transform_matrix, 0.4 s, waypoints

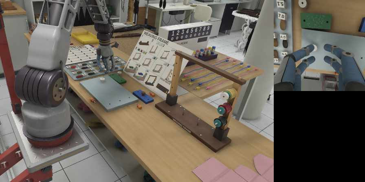R 687 321 107, 8 3 -100, 16 -99 -2, 23, tips 18 -20 147, 18 19 146, -18 20 146, -18 -20 146. Base. Camera 119 -678 648, 54 67 -51, 81 -59 8
matrix: 0.983 0.165 0.084 0.687 0.163 -0.986 0.029 0.321 0.087 -0.015 -0.996 0.107; gripper: 0.023; thumb: 0.018 -0.020 0.147; index: 0.018 0.019 0.146; middle: -0.018 0.020 0.146; ring: -0.018 -0.020 0.146
base: 0.000 0.000 0.000

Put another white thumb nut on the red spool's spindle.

matrix: 0.984 0.179 0.000 0.676 0.179 -0.984 0.001 0.346 0.000 -0.001 -1.000 0.077; gripper: 0.024; thumb: 0.018 -0.020 0.146; index: 0.018 0.020 0.146; middle: -0.018 0.020 0.147; ring: -0.018 -0.020 0.147
